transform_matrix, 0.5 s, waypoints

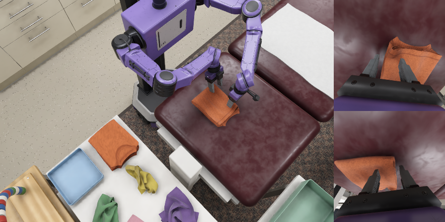R 429 46 810, 37 -8 -93, 0 100 -9, 54. L 554 48 808, 0 -9 -100, 1 -100 9, 54. Base. Camera 765 -572 2024, -31 24 -92, 68 73 -4
right matrix: -0.929 -0.003 0.371 0.429 -0.035 0.996 -0.080 0.046 -0.369 -0.087 -0.925 0.810; gripper: 0.054
left matrix: 1.000 0.005 -0.002 0.554 0.005 -0.996 -0.085 0.048 -0.002 0.085 -0.996 0.808; gripper: 0.054
base: 0.000 0.000 0.000

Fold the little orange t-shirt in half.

right matrix: -0.928 -0.004 0.372 0.429 -0.035 0.996 -0.076 0.046 -0.371 -0.084 -0.925 0.788
left matrix: 1.000 0.006 0.000 0.555 0.006 -0.996 -0.090 0.046 0.000 0.090 -0.996 0.785
